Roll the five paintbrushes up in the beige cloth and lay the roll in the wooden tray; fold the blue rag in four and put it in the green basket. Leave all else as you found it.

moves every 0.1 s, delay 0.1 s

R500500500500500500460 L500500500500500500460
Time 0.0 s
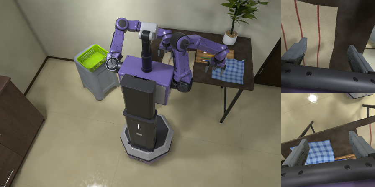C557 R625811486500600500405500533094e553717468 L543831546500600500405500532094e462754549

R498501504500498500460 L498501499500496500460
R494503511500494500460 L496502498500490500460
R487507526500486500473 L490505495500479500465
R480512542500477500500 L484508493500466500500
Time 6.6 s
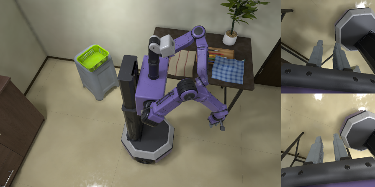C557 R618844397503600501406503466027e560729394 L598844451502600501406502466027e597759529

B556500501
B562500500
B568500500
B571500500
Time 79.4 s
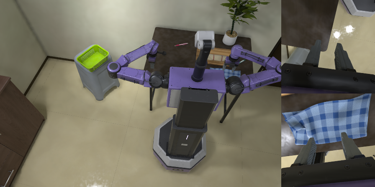C557 R665841514500600500598500482060e713765449 L517834524501600501481501402035e451781471

hold
hold
R500504501
R500510502
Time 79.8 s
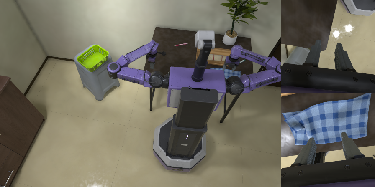C557 R665841514500600500598500482060e713765449 L516835524500600500481500402035e451781471

R500520505
R500529508
R500536509
R500537509
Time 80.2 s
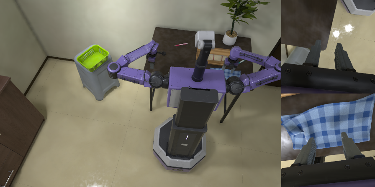C557 R665847516500600500598500482060e713765452 L516835524500600500481500402035e451781471

R500533506
R500527503
R501519501
R500512500
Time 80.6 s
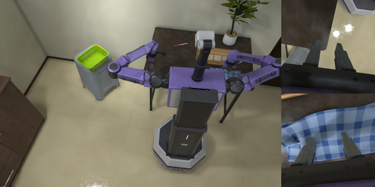C557 R665858518500600499598500482060e711764458 L516835524500600500481500402035e451781471

hold
R500503500
R500503500500500500500
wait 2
R500503500500500500490
R500503500500500500490
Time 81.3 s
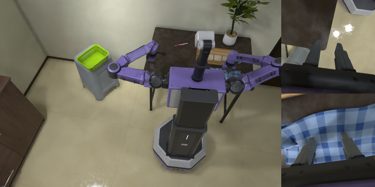C557 R665859518500600500598500482060e711765459 L516835524500600500481500402035e451781471

R500503500500500500490
R501503500500500500490
R501503500500500500490
R501503500500500500490e501504500
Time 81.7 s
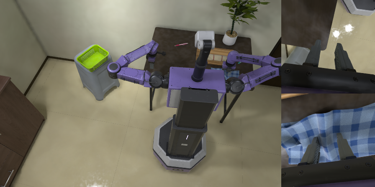C557 R665859518500600500598500482041e711765459 L516835524500600500481500402035e451781471

R501503500500500500490
R500503499499500500490
R501503499499500500490
R501503499499500500490
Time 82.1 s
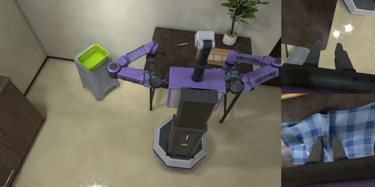C557 R665859518500600501598500482022e711766459 L516835524500600500481500402035e451781471

R501503499500500500491
R501503499500500500493 L500500500
R501503499500500500494
R501503499500500500494
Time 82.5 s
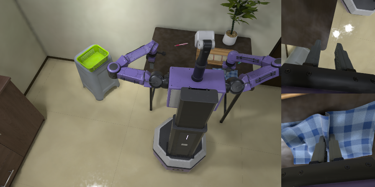C557 R665859518500600500598500482012e711766459 L516835524500600500481500402035e451781471

R501503500500500500494
R501503500500500500494
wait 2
R500499499
R498493498
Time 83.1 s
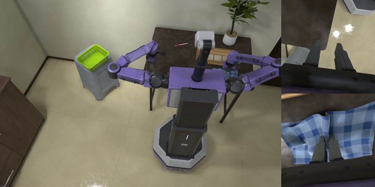C557 R665859518500600501598500482011e711766459 L516835524500600500481500402035e451781471

R496482497
R493470497
R490462496
R487458495
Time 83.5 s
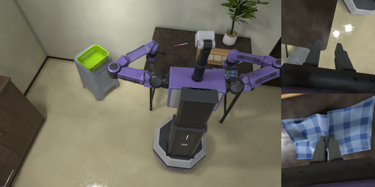C557 R664853518500600501598500482010e712765457 L516835524500600500481500402035e451781471

R482456493e496484494
R478454491e494481495
R474453489e491477497
R471453489e488473499
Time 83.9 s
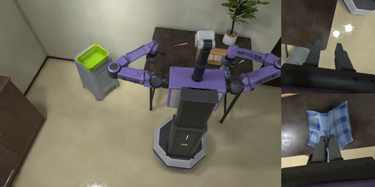C557 R658839516500600501598500482010e711760454 L516835524500600500481500402035e451781471

R467455490e484469503
R461459491499500500500e479466509
R451466495e470462520
R441474499
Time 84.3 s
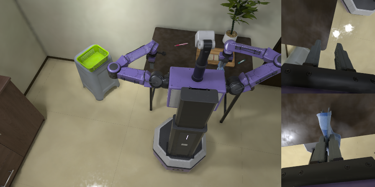C557 R648825513500600501598500482010e706750455 L516835524500600500481500402035e451781471

R432481503
R426486505
R423488505
R422489505
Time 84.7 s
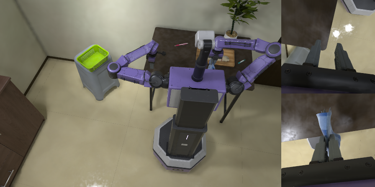C557 R627819514501600500598499482010e693737465 L516835524500600500481500402035e451781471

R422489505
R422489505e438487531
R423489505e439492527
R428490504
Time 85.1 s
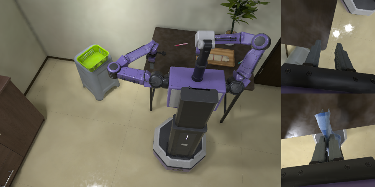C557 R603815517501600500598499482010e673730477 L516835524500600500481500402035e451781471

R441492503
R457494502
R474496501
hold
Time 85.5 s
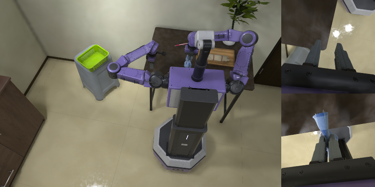C557 R585812518501600500598499482010e657728483 L516835524500600500481500402035e451781471

hold
hold
hold
hold
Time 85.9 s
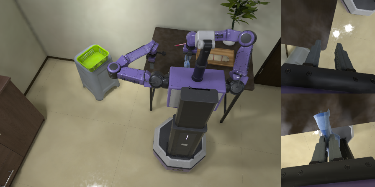C557 R583812519500600500598500482010e654728484 L516835524500600500481500402035e451781471

hold
hold
hold
hold
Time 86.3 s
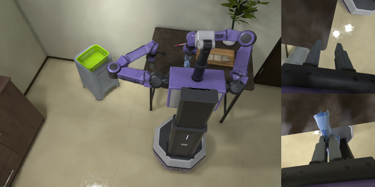C557 R583812519500600500598500482010e654728484 L516835524500600500481500402035e451781471

hold
hold
hold
hold
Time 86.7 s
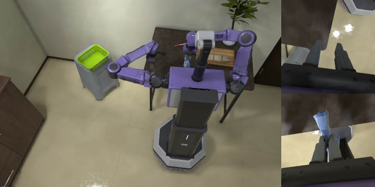C557 R583812519500600500598500482010e654728484 L516835524500600500481500402035e451781471

hold
hold
hold
hold
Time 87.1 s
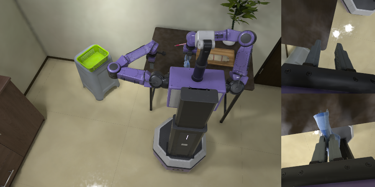C557 R583812519500600500598500482010e654728484 L516835524500600500481500402035e451781471

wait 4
B500500501
B499500505
B498500513
R500500500 B497500522
B495500531
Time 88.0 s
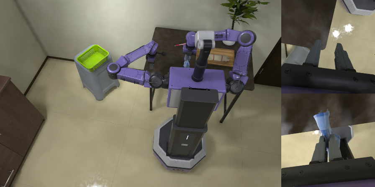C557 R582812518500600500599500483010e654728485 L515835523500600500483500402035e451781468

R499500500 B494500538
L499500499 B493500546
B492500553
B490499560
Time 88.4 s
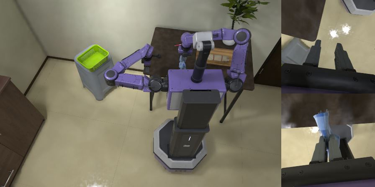C557 R573812516500600500600500493010e647728490 L505835513500600500493500400035e447781453

B489499566
R499499499 B489499572
B488499576
B488499581
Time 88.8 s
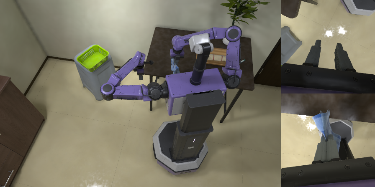C557 R557812509500600500599500511004e635728496 L491835494500600500511500401035e445782424

L500500499 B487499584
B487499587
B486499588
B486499590
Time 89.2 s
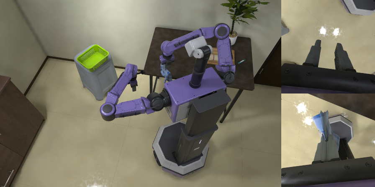C557 R539812496500600500594500534004e618728502 L478835466500600500533500406035e450782387

R500500500500499500500 B485499590
B486499590
B486499589
B487499587
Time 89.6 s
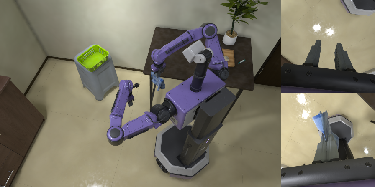C557 R523812477500600500582500557004e598729503 L472835434500600500556500417035e464782350

B487499583
B488499579
B488499574
B489499569
